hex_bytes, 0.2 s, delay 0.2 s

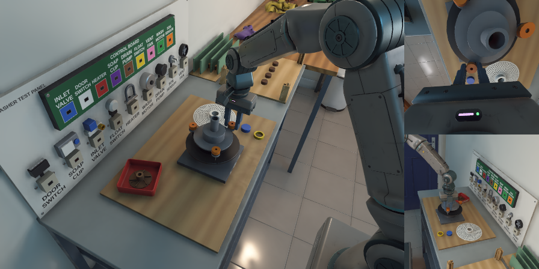R 118 563 646, 0 100 0, -87 0 49, 25. Base. Camera 1527, 3 69 72, 100 -4 0

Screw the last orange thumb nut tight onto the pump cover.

7FD7FD801802801D8DFFF800800800
